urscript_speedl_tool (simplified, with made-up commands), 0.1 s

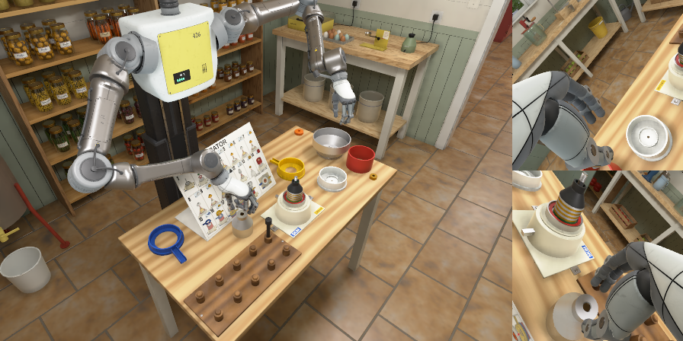R -64 858 851, 0 100 0, 97 0 -24, 48, tips 13 19 134, 26 83 135, 7 83 135, -10 44 71. L 334 689 1194, 1 100 0, -37 0 93, 42, tips 14 -21 134, 26 -80 135, 7 -80 135, -11 -44 71. Base. Camera 971, -1 63 78, 100 1 0

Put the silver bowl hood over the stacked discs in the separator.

right: speedl(in_tool([-0.003, 0.010, 0.039, 0.00, 0.00, 0.00]), a=5)
right: rq_move(136)
right: set_thumb([0.000, 0.000, 0.000])
right: set_index([0.000, 0.000, 0.000])
right: set_middle([0.000, 0.000, 0.000])
right: set_ring([0.000, 0.000, 0.000])
left: speedl(in_tool([0.000, 0.000, 0.000, 0.00, 0.00, 0.00]), a=5)
left: rq_move(150)
left: set_thumb([0.000, 0.000, 0.000])
left: set_index([0.000, 0.000, 0.000])
left: set_middle([0.000, 0.000, 0.000])
left: set_ring([0.000, 0.000, 0.000])
set_base([0.000, 0.000, 0.00])
